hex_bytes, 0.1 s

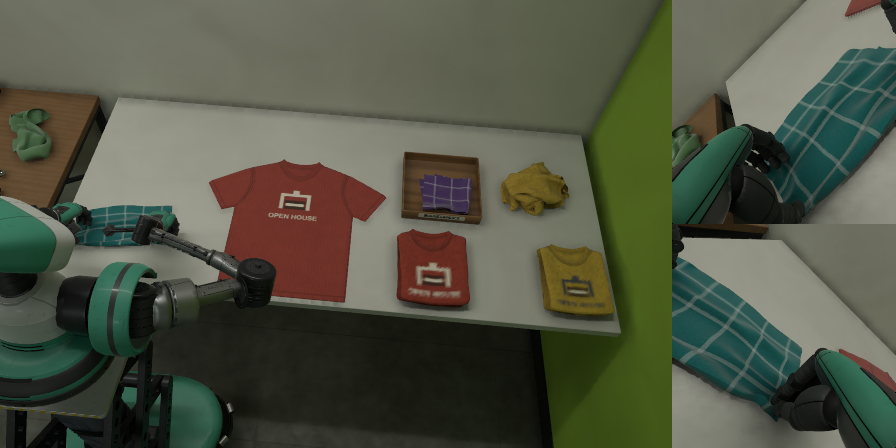R -477 1443 944, 0 100 0, -4 0 100, 0, tips 13 42 125, 21 50 125, 2 51 126, -12 47 122, -28 49 109. L -708 1432 958, 0 100 1, -23 1 -97, 48, tips 15 -15 125, 21 -78 125, 4 -78 126, -13 -79 122, -27 -81 109. Base. Camera 2262, 2 82 57, 100 -2 0

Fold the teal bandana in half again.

800800800800800800FFF80080080080080080080080080080080080080080080080080B8028008008008458007E57FA7FF8107FE80081A7FA80081480080080D800800800800
